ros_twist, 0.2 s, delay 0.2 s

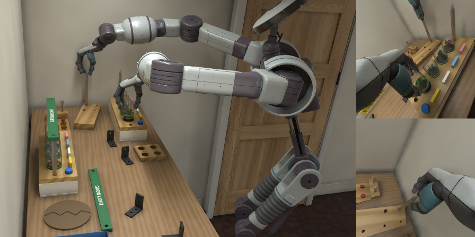R 1030 -269 1098, 1 0 -100, 94 -35 1, 30, tips 21 33 153, 34 83 154, 9 83 154. L 738 -61 1025, 1 -3 -100, -99 10 -2, 50, tips 21 -22 153, 34 -93 155, 9 -92 155. Base. Camera 327 1684 1732, 8 -92 -39, -99 -13 9

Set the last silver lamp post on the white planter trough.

right_twist: {linear: {x: -0.001, y: 0.002, z: -0.033}, angular: {x: 0.00, y: 0.01, z: 0.00}}
right_gripper: {position: 0.019}
right_thumb: {thumb_x: 0.000, thumb_y: 0.013, thumb_z: 0.000}
right_index: {index_x: 0.000, index_y: -0.007, index_z: 0.000}
right_middle: {middle_x: 0.000, middle_y: -0.014, middle_z: 0.000}
left_twist: {linear: {x: 0.000, y: 0.000, z: -0.038}, angular: {x: 0.00, y: 0.00, z: 0.00}}
left_gripper: {position: 0.035}
left_thumb: {thumb_x: 0.000, thumb_y: 0.000, thumb_z: 0.000}
left_index: {index_x: 0.000, index_y: 0.000, index_z: 0.000}
left_middle: {middle_x: 0.000, middle_y: 0.000, middle_z: 0.000}
cmd_vel: {linear: {x: 0.000, y: 0.000}, angular: {z: 0.00}}
